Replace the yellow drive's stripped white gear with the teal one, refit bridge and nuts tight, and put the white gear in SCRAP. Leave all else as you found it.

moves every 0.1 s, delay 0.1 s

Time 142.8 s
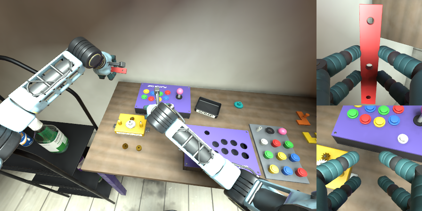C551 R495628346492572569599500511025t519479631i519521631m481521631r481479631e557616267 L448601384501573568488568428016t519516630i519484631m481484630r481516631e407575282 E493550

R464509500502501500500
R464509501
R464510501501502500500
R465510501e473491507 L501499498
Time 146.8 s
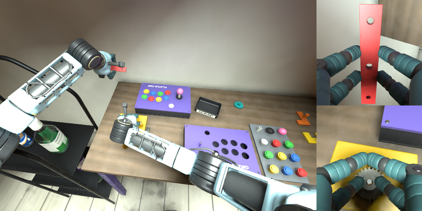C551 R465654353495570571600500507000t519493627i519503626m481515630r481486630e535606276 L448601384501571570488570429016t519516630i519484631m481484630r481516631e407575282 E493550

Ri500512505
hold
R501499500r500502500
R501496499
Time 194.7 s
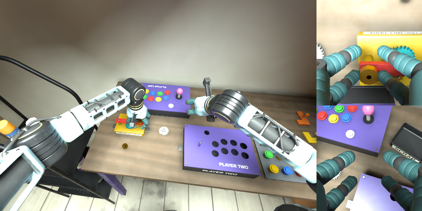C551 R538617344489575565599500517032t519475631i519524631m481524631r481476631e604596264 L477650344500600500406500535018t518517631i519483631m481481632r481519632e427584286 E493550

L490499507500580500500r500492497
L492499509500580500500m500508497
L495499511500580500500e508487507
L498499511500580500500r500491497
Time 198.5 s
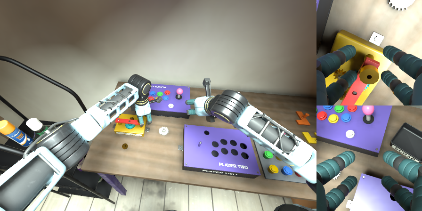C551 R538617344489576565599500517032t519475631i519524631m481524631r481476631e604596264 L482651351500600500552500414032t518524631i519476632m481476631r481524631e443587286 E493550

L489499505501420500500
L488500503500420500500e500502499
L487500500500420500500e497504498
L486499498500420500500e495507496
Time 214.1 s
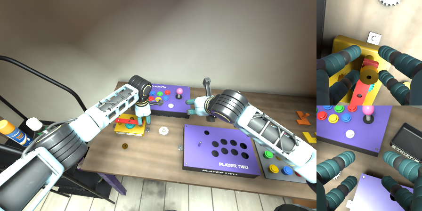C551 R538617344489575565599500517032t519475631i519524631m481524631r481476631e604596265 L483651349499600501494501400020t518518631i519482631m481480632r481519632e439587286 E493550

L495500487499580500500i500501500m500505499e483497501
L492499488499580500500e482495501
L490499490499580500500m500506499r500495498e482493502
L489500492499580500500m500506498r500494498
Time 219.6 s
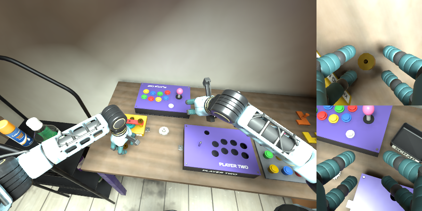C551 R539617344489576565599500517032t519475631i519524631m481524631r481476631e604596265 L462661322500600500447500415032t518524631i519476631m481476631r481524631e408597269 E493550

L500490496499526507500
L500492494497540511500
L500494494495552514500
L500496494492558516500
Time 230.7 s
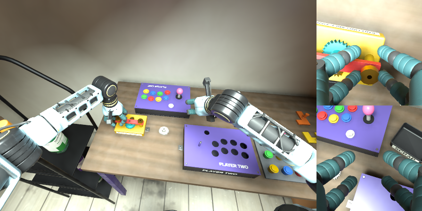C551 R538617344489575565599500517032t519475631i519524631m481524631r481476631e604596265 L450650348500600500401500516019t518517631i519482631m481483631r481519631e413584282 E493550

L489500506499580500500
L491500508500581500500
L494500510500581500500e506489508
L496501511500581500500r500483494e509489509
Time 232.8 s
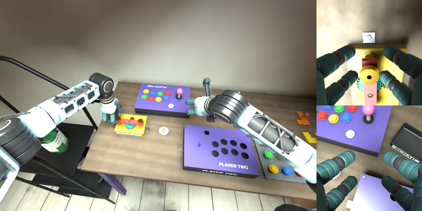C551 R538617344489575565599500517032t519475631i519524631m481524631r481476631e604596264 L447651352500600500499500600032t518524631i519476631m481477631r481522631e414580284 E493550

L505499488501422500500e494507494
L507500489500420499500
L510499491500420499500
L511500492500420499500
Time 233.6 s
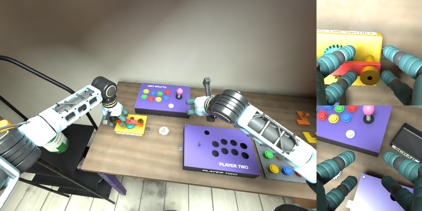C551 R539617344489575565599500517032t519475631i519524631m481524631r481476631e604596265 L452650348500600500401500486032t518524631i519475631m481476631r481524631e415586281 E493550

L510500505500420500500
L508499508500420500500
L506499510500420500500
L504499510501420500500
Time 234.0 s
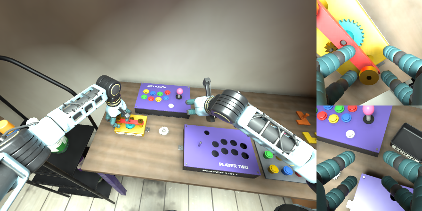C551 R538617344489575565599500517032t519475631i519524631m481524631r481476631e604596264 L455651350500600500446499416032t518524631i519475631m481476631r481524631e420587283 E493550

L501500511501420500500
L498500511501420500500
L495499510501420500500
L494499509501420500500e512499504
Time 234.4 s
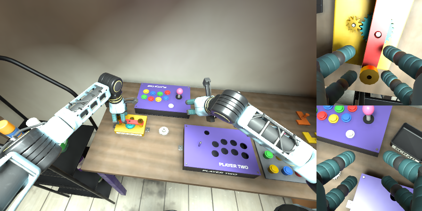C551 R538617344489575565599500517032t519475631i519524631m481524631r481476631e604596264 L455651354500600500529500404032t518524631i519475631m481476631r481524631e426588284 E493550

L491499507500420500500e509498504
L489499506500420500500e507498503
L488499504500420501500e505500501
L488499501500420501500e503503498
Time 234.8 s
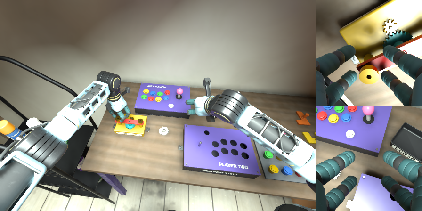C551 R538617344489575565599500517032t519475631i519524631m481524631r481476631e604596264 L453650356500600499592499460032t518524631i519475631m481476631r481524631e428588284 E493550

L487500498500420501500e501506496
L487499495501420501500e498509493
L488500492501420501500e497511492
L490499491501424500500t500495500i500505500m500504500r500495500
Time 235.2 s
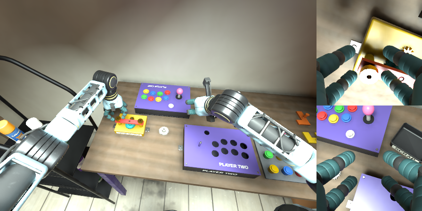C551 R538617344489575565599500517032t519475631i519524631m481524631r481476631e604596264 L449650356500600500590500543032t518524631i519475631m481476631r481524631e427591282 E493550

L493500493500445500500
L496500496500472500500t500495500m500504500r500495500
L500499501500511500500t500499500m500502500r500499500
L505500503500543500500t500493497i500511496m500511496r500488496
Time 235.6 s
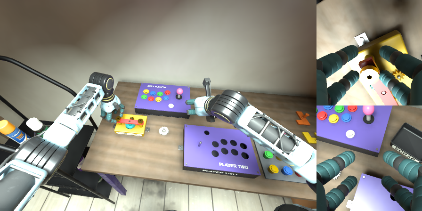C551 R539617344489575565599500517032t519475631i519524631m481524631r481476631e604596264 L447651355500600500554500584023t518519631i519480631m481479631r481521631e427593281 E493550

L508499505500565500500t500484493i500524490m500524490r500474489
L510499505500575500500t500479489i500531483m500533482r500465481
L511499502500578500500t500486493i500521488m500530484r500469483
L512498500500579500500t500510505i500487506m500500501r500500501
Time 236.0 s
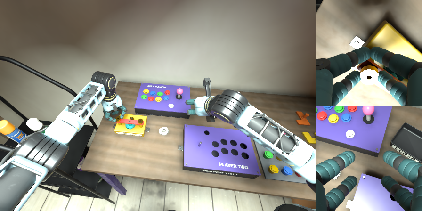C551 R539617344489576565599500517032t519475631i519524631m481524631r481476631e604596264 L449651356500600500594500534000t519507626i519496625m481482630r481518630e428590283 E493550

L512498497500580500500t500511505i500485506r500500501e498492505
L511499495500580499500m500501502
L510500492500580499500r500498500
L509500491500580499500i500497501m500504500
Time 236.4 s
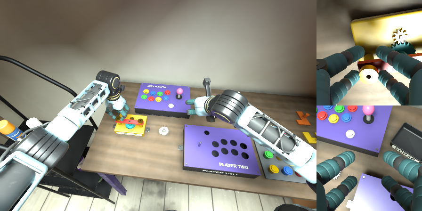C551 R538617344489575565599500517032t519475631i519524631m481524631r481476631e604596265 L453650356499600500587500451017t518517631i519484630m481480632r481520632e427588284 E493550

L506500489500580500500i500500501r500496499
L504499487500580500500
L502500486500580500500m500505498
L500500486499580500500r500495499e484495498
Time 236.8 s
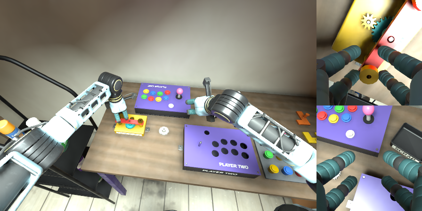C551 R538617344489575565599500517032t519475631i519524631m481524631r481476631e604596265 L455650353499600501520501402019t518518631i519482631m481480632r481520632e423588283 E493550

L497500487499580500500m500506498
L494499487499580500500
L492499489499580500500m500507498r500494498
L490499490499580500500
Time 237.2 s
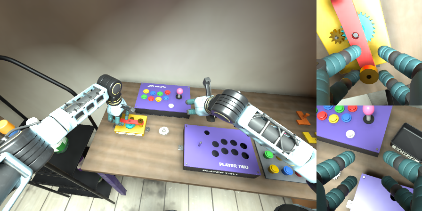C551 R539617344489575565599500517032t519475631i519524631m481524631r481476631e604596265 L454650349499600501438500421019t518518631i519483631m481480632r481519632e417587282 E493550

L489499493499580500500m500508497r500493498
L488499495499580500500
L487499498499580500500m500508497
L487499500500580500500r500493497
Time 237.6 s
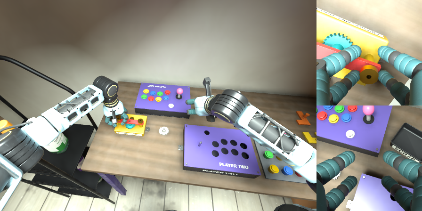C551 R539617344489575565599500517032t519475631i519524631m481524631r481476631e604596264 L451650348500600500400500495019t518518631i519483631m481481632r481519632e414585281 E493550

L488499503500580500500m500509497r500492497e496488504
L489499505500580500500
L491499507500580500500
L493499509500580500500m500509497r500491497
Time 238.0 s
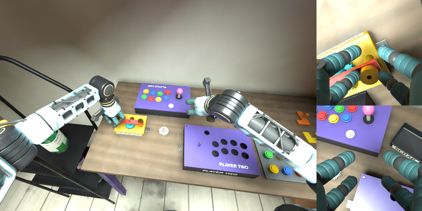C551 R539617344489575565599500517032t519475631i519524631m481524631r481476631e604596264 L448651349500600500431500573019t518518631i519483631m481481631r481519631e412582282 E493550

L496499511500580500500
L498499511500576500500t500506501i500493500m500503498r500497498
L499499508500557500500m500501498r500498498
L500499504501535500500t500505500m500500498r500499498
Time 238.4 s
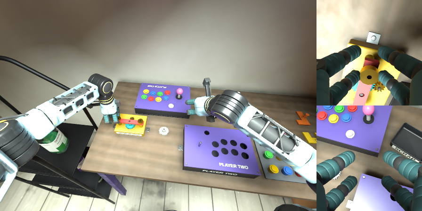C551 R539617344489576565599500517032t519475631i519524631m481524631r481476631e604596264 L447651353500600499508501600025t518521631i519480631m481481631r481520631e415580285 E493550

Lm500500498r500500498
hold
L499499499500502500500m500499499r500500499
Lm500499500r500501500
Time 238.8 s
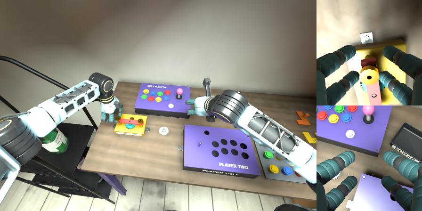C551 R539617344489575565599500517032t519475631i519524631m481524631r481476631e604596264 L447651354500600500529500596032t518524631i519476631m481479629r481521629e416579285 E493550

Lm500498501
Lm500497502r500502501
hold
L500499498500499500500
L500499498500494500500r500502501
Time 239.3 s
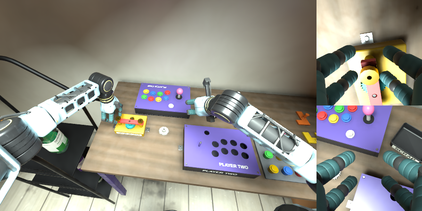C551 R539617344489575565599500517032t519475631i519524631m481524631r481476631e604596264 L446651354500600500529500596032t518524631i519476631m481476631r481523630e416579285 E493550

L500499494500474500500r500501501
L499500491500451500500e493502496
L500500488500434500500
L502499487500425500500
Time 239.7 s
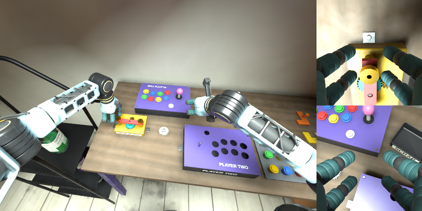C551 R538617344489576565599500517032t519475631i519524631m481524631r481476631e604596264 L446651352500600500499500600032t518524631i519476631m481476631r481524631e414580284 E493550

L505499487500422500500
L507499489500420500500
L510500491500420500500
L511499493500419500500
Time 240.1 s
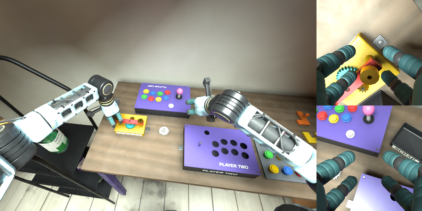C551 R539617344489575565599500517032t519475631i519524631m481524631r481476631e604596265 L448650349500600500425500566032t518524631i519476631m481476631r481524631e412583282 E493550

L512500496500419500500e508508499
L512499498500419500500e510507501
L512499501500420500500e513506502
L511499503500420500500e515506503
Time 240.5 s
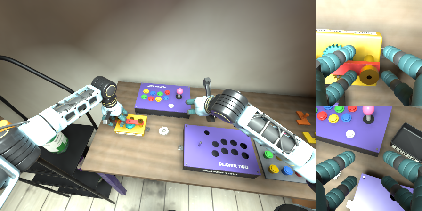C551 R539617344489576565599500517032t519475631i519524631m481524631r481476631e604596265 L452650348500600500401500486032t518524631i519476631m481476631r481524631e415585282 E493550

L510500506500420500500
L508500507500419500500
L506500509501419500500
L504499510501420500500
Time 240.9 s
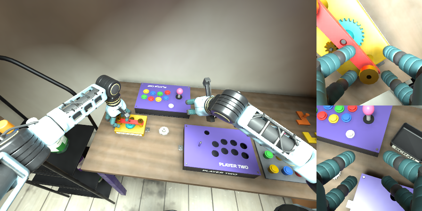C551 R538617344489576565599500517032t519475631i519524631m481524631r481476631e604596264 L455651350500600499447500415032t518524631i519476631m481476631r481524631e420587283 E493550

L501499511501420500500
L498499511500420500500
L496500510500420500500
L494500509500420500500e513497505
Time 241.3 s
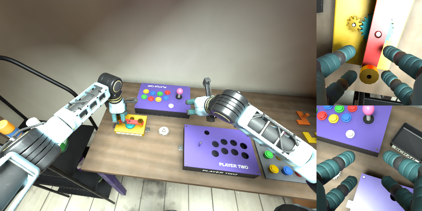C551 R538617344489575565599500517032t519475631i519524631m481524631r481476631e604596264 L455650354500600500530499404032t518524631i519476631m481476631r481524631e426588284 E493550

L491500507500419501500
L489499506501419501500
L488499503501419501500
L487499501501420501500
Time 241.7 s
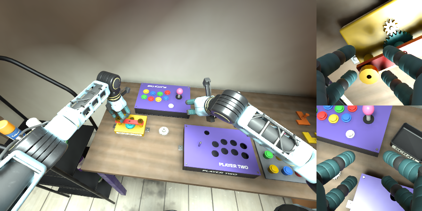C551 R538617344489575565599500517032t519475631i519524631m481524631r481476631e604596264 L453651356500600500592500461032t518524631i519476631m481476631r481524631e428588284 E493550

L487499498500420500500
L487500495500420500500
L488500493500420500500e496510493
L490500491500424501500t500495500i500506500m500505500r500495500e496511492
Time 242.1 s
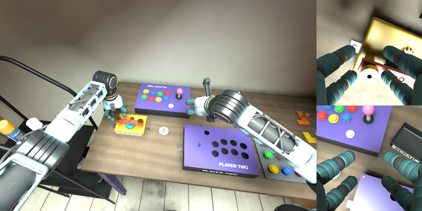C551 R538617344489576565599500517032t519475631i519524631m481524631r481476631e604596264 L449651356500600500590500545032t518524631i519476631m481476631r481524631e428591282 E493550

L493499493500445501500e497507494
L497499495500473500500t500495500i500506500m500505500r500495500
L501499500500511500500t500496499i500507498m500506498r500493498
L504500504500543500500t500488495i500520492m500520492r500480492
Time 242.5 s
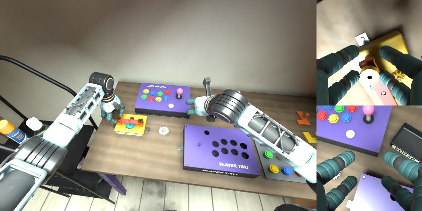C551 R539617344489575565599500517032t519475631i519524631m481524631r481476631e604596265 L447650355500600500553500585021t518519631i519482631m481481631r481520631e427593281 E493550

L508500505500565500500t500480491i500530484m500531484r500468484
L510499505500575500500t500485493i500524487m500528486r500470485
L512499503500578500500t500509504i500486505m500500501r500499500
L512499500500579500500t500510504i500485506r500499501
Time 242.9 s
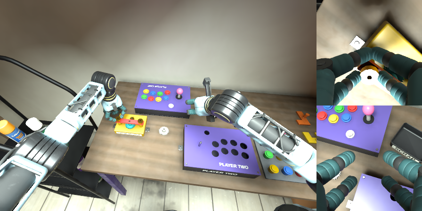C551 R539617344489576565599500517032t519475631i519524631m481524631r481476631e604596264 L449651356500600500594500535000t519508627i519497625m481483630r481518631e428590283 E493550

L512499497500580499500m500500501e499492505
L511499495500580499500m500502500e496493503
L510499493500580499500t500501501r500497500
L509499491500580499500m500504499
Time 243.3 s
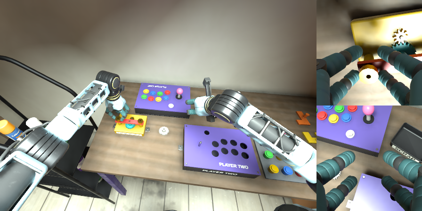C551 R538617344489575565599500517032t519475631i519524631m481524631r481476631e604596265 L453651356499600500588500452018t518518631i519483631m481480632r481520632e427588284 E493550

L507499489500580499500r500496499
L505500487500580500500m500505499
L502500487500580500500r500495498
L500500486500580500500m500506499r500495498
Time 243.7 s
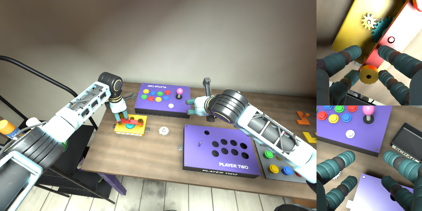C551 R539617344489575565599500517032t519475631i519524631m481524631r481476631e604596264 L455651353500600500521500402019t518518631i519483631m481480632r481519632e423588283 E493550

L497499487499580500500e484495497
L495499487499580500500m500506498r500494498e483493498
L492499489499580500500m500506498e484492499
L490500490499580500500m500507498r500493498e484492498
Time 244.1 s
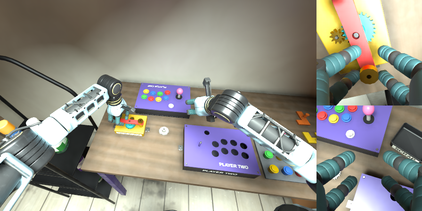C551 R539617344489576565599500517032t519475631i519524631m481524631r481476631e604596264 L455651350499600500439500420019t518518631i519483631m481481632r481519632e418587282 E493550

L489499493499580500500
L488499495499580500500m500507498r500492498
L487500498499580500500m500507497r500492497
L487499500500581500500m500508497
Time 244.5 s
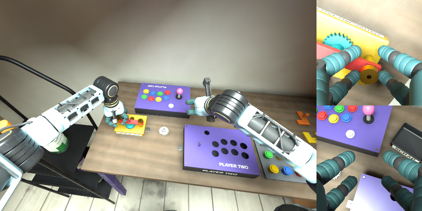C551 R539617344489576565599500517032t519475631i519524631m481524631r481476631e604596264 L451651348500600500400500494019t518518631i519483631m481481632r481519632e414584282 E493550

L488499503500581500500r500492497
L489499505500580500500r500491497
L491499508500580500500m500509497
L493499509500580500500r500490497
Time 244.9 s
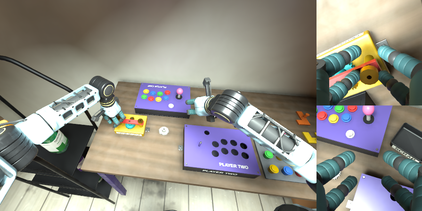C551 R539617344489576565599500517032t519475631i519524631m481524631r481476631e604596264 L448651349500600500431500572019t518518631i519483631m481481631r481519631e413582282 E493550

L496499511500580500500e510488510
L498499511500577500500t500506500i500494500m500503498r500496498
L499499508501558500500i500493500m500501498r500498498
L500499504501535500500m500500498r500499498
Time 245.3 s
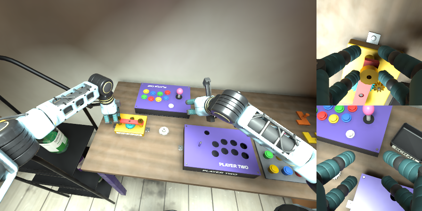C551 R539617344489575565599500517032t519475631i519524631m481524631r481476631e604596264 L447651353500600499507501600025t518521631i519480631m481480631r481519631e415579285 E493550

Lm500500498r500500498
L500499500500506500500m500500499r500500499
Lm500499500r500501499
L500499499500501500500m500499500r500501500
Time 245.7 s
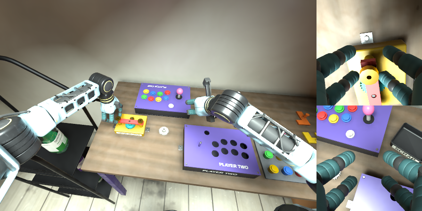C551 R539617344489575565599500517032t519475631i519524631m481524631r481476631e604596264 L447651354500600500528500596032t518524631i519476631m481479630r481521630e416579285 E493550

Lm500498500r500502500
Lm500498501r500503501
Lm500498501
L499499498500499500500r500502501
L499499498500494500500m500499501r500501501
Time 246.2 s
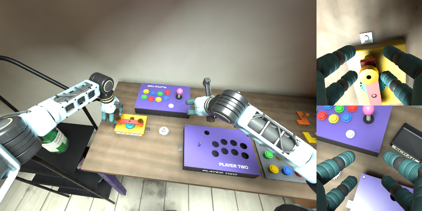C551 R539617344489575565599500517032t519475631i519524631m481524631r481476631e604596264 L447651354500600500529500596032t518524631i519476631m481476631r481524630e416579285 E493550

L499499494500474500500
L499499491500451500500
L500500488500434500500
L502500487500425500500
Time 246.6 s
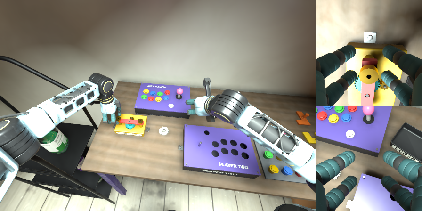C551 R538617344489575565599500517032t519475631i519524631m481524631r481476631e604596264 L446651352500600500489500599032t518524631i519476631m481476631r481524631e414580284 E493550

L505500487500422500500
L507499489500420500500e497507495
L509499491500420500500e501507497
L511499493500420500500e504507498
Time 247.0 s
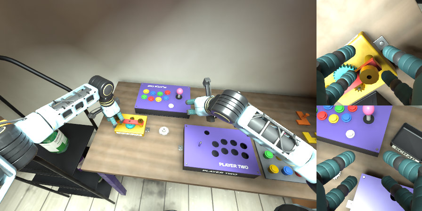C551 R539617344489576565599500517032t519475631i519524631m481524631r481476631e604596265 L448651349500600500418500558032t518524631i519476631m481476631r481524631e412583282 E493550

L512500495500420500500e508508499
L512499498500420500500
L512500500500420500500
L511499503500420500500
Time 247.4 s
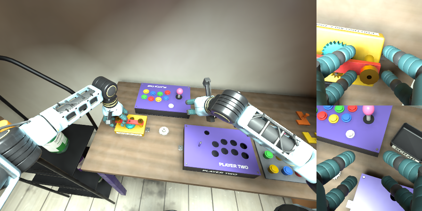C551 R539617344489575565599500517032t519475631i519524631m481524631r481476631e604596264 L452651348500600500403500476032t518524631i519476631m481476631r481524631e415585282 E493550

L510500506500420500500
L508500507500420500500
L506500509501420500500
L504499510501420500500e516501505
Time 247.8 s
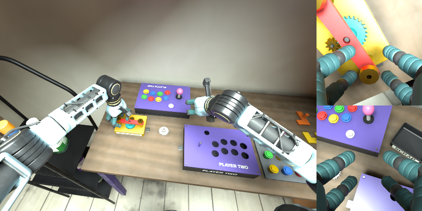C551 R538617344489576565599500517032t519475631i519524631m481524631r481476631e604596264 L455651350500600500455500411032t518524631i519476631m481476631r481524631e420588282 E493550

L502499511501420500500
L498499511500420500500
L496499510500420500500
L493500509500420500500
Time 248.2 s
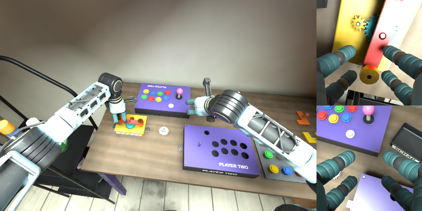C551 R538617344489576565599500517032t519475631i519524631m481524631r481476631e604596264 L455651354500600499539499408032t518524631i519476631m481476631r481524631e425588284 E493550

L491500507501420501500
L490500506501420501500
L488499503501420501500
L488499501501420500500e501502499
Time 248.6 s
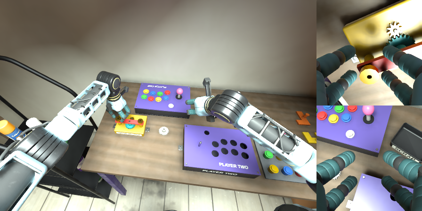C551 R538617344489575565599500517032t519475631i519524631m481524631r481476631e604596264 L452651357500600500595500469032t518524631i519476631m481476631r481524631e428588284 E493550

L487499498500420500500e498504497
L487500495500420500500e496506495
L488500493500420500500
L490499492500424500500t500494500i500505500m500505500r500495500
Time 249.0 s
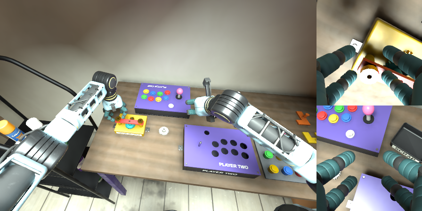C551 R539617344489576565599500517032t519475631i519524631m481524631r481476631e604596264 L449651356500600500585500552032t518524631i519476631m481476631r481524631e427591282 E493550

L493499493500445500500
L496499495500473501500t500495500i500505500m500505500r500495500
L501500500500511501500t500496499i500504499m500505499r500495499
L505500504500543501500t500489496i500516494m500516494r500484494
